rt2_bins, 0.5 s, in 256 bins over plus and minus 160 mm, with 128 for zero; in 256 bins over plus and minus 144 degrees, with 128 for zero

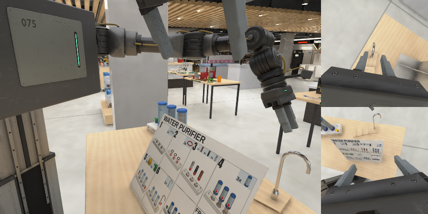R 532 -120 487, 21 46 -86, 91 -42 0, 110. L 749 250 269, 40 -24 -89, -51 -86 0, 37. Base. Camera 588 -409 480, -35 90 -26, 93 36 0

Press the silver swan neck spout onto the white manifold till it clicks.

0 128 128 128 128 128 128 0 128 127 95 128 127 128 169 128 128 128
